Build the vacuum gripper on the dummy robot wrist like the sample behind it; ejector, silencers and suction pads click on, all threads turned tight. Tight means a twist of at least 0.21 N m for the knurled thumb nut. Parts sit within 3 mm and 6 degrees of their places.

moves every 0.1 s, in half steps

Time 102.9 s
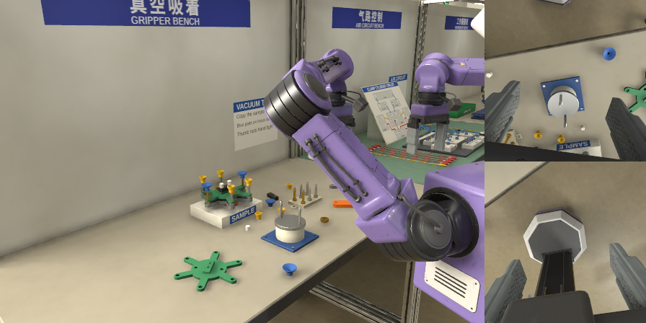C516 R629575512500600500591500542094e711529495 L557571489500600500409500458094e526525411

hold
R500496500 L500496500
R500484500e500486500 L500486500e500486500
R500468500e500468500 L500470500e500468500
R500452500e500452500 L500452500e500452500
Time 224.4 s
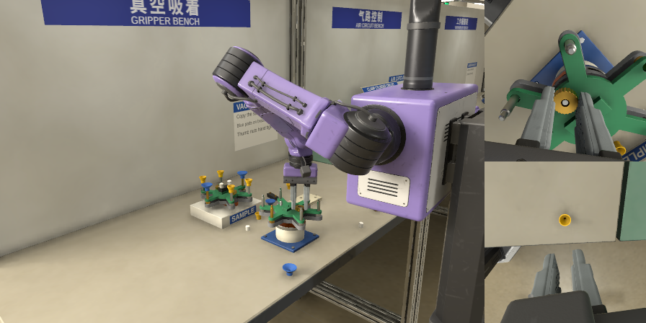C516 R663600615500600500560500580018e701571545 L542618516500600500404500526025e500516461

L500500500500646498500
L500500500500646498500e469552483
L500500500500648498500
L500500500500648500500e474552487
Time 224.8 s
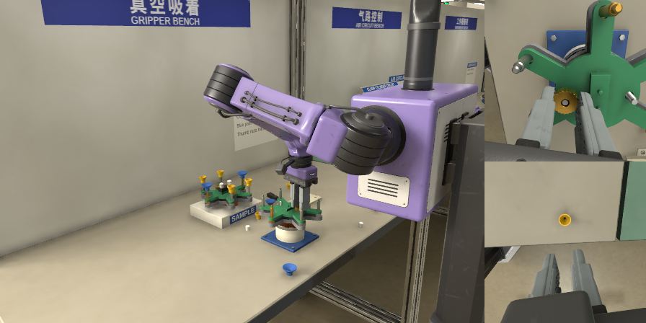C516 R663600615500600500560500580018e701571545 L542618516500600500452500588025e495524458

L500500500500648500500
L500500500500648500500e480550488
L500500500500648500500
L500500500500648500500e482548486
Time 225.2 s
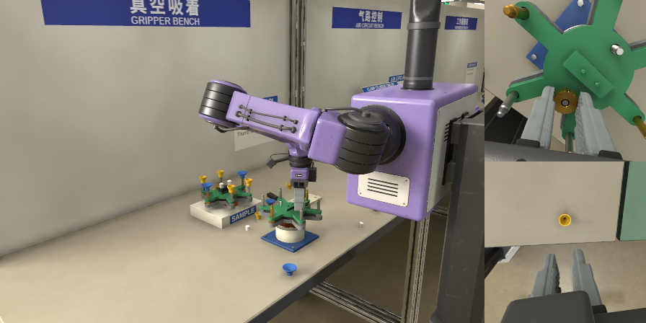C516 R663600615500600500560500580018e701571545 L542618516500600500531500595025e492532457

L500500500500648500500
L500500500500646500500e488546489
L500500500500646500500
L500500500500646500500e492544490
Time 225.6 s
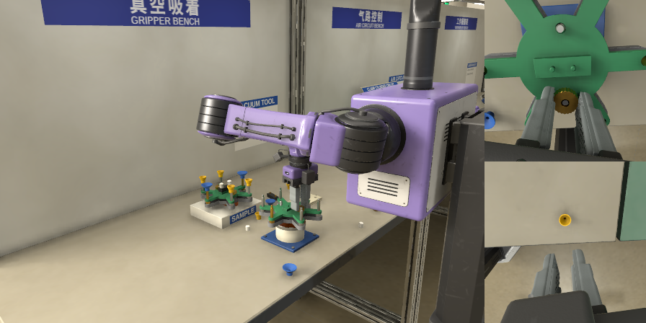C516 R663600615500600500560500580018e701571545 L542618516500600500590500544025e490539455

L500500500500648500500
L500500500500640498511e494542491
L500500500500604498500
hold
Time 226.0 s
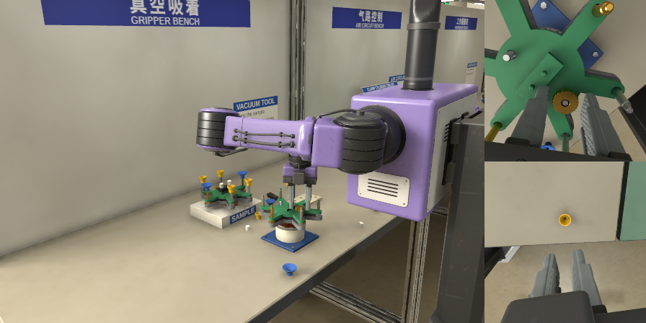C516 R663600615500600500560500580018e701571545 L542618516500600500597500476036e489545454

L500500498500524500500
L500500498500500500500
L500500500500456500500
L500500500500412500500e503478505
